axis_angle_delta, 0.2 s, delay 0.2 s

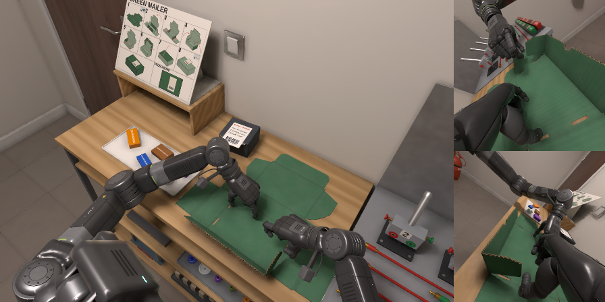R 548 -96 879, 0 22 -97, 9 97 22, 25, tips 16 19 106, 16 75 108, 6 43 74, -10 41 66, -22 39 60. L 599 59 837, 1 0 -100, -8 100 0, 43, tips 16 -8 124, 14 -88 125, 6 -44 73, -10 -41 65, -21 -39 59. Base. Camera 142 -248 1686, 53 44 -73, 63 -77 0

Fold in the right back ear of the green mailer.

right position: 8.3 -5.7 -1.9; rotation: -0.90 -0.18 -0.40 3.8; thumb: 0.0 0.0 0.0; index: 0.1 -0.1 -0.1; middle: 0.0 0.0 0.0; ring: 0.0 0.0 0.0; little: 0.0 0.0 0.0
left position: 0.0 0.3 -1.7; rotation: 0.65 0.73 -0.19 0.8; gripper: 4.8; thumb: -0.2 0.4 0.0; index: 0.1 -0.2 0.0; middle: 0.0 0.0 0.0; ring: 0.0 0.0 -0.1; little: 0.1 0.0 -0.1
base: 0.0 0.0 0.0
